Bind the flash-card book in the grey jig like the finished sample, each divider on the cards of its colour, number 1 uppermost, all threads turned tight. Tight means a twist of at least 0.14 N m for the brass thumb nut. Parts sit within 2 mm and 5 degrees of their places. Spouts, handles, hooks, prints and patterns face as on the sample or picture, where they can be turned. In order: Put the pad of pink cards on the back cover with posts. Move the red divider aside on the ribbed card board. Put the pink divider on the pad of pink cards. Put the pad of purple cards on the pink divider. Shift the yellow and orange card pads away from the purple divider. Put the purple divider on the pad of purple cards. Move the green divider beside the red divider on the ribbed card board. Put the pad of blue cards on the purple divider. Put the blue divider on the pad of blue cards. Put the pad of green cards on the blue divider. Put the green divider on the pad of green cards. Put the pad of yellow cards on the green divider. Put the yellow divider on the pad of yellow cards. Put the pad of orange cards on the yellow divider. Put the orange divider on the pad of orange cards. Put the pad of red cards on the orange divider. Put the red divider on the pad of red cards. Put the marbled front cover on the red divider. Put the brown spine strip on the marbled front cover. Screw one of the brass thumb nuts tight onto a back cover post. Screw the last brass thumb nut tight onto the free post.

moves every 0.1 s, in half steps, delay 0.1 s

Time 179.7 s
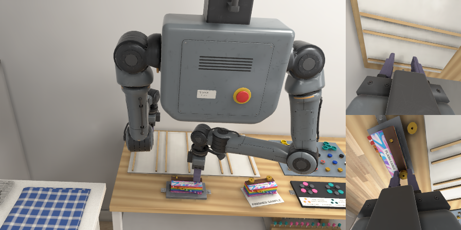C532 R535724487500600500523500597024e618662451 L481721560500600500501500400047e477664472

R498500501500612500500
R498500501500612500500
R500500500500612500500
R500500500502612499500
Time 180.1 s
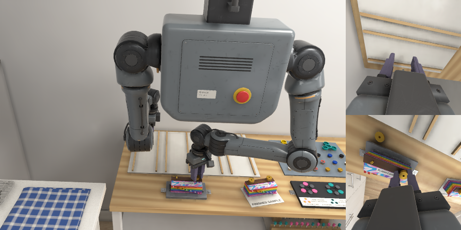C532 R535724488500600500589500546024e618662454 L481721560500600500501500400047e477664472

R500500500502612499500
R500500500500612500500
R500500500500614500500e484504525
R500498500500610500511
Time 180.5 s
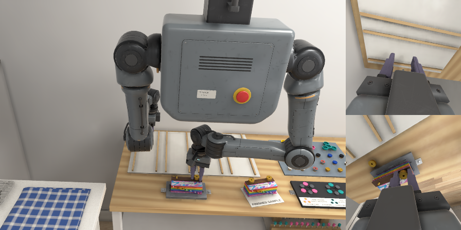C532 R535724487500600500588500453024e615663459 L481721560500600500501500400047e477664472

R498498501500598500500
R498500501500580500500
R500500500500550500500
R500500500500522500500
